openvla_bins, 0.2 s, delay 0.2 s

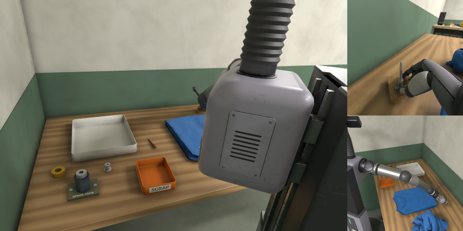R 166 -45 1285, -39 35 85, 87 -16 46, 12, tips 13 22 105, 13 56 105, 5 37 62, -8 34 56. Base. Camera 526, 7 -90 -43

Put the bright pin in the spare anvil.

128 128 128 128 128 128 3 128 130 128 129 126 128 128 128 128 128 128 128 128 128 128
